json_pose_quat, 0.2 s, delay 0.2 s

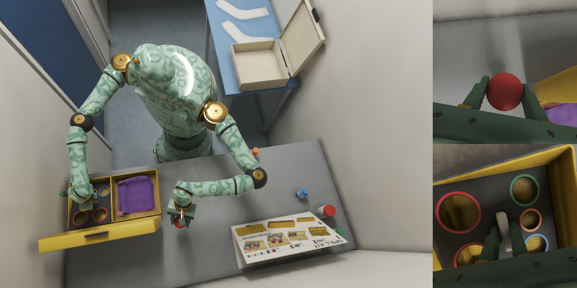R 664 -93 56, 15 -13 -98, -77 -64 -3, 19. L 532 335 164, 47 16 -87, 31 -95 0, 55. Base. Camera 563 442 1304, -35 -13 -93, -50 86 7
{"right": {"position": [0.664, -0.093, 0.056], "rotation": [0.029, 0.901, -0.422, 0.096], "gripper": 0.019}, "left": {"position": [0.532, 0.335, 0.164], "rotation": [0.042, -0.954, -0.152, -0.254], "gripper": 0.055}, "base": [0.000, 0.000, 0.000]}

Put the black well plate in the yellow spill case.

{"right": {"position": [0.662, -0.093, 0.065], "rotation": [0.018, 0.902, -0.418, 0.102], "gripper": 0.000}, "left": {"position": [0.533, 0.335, 0.164], "gripper": 0.045}}
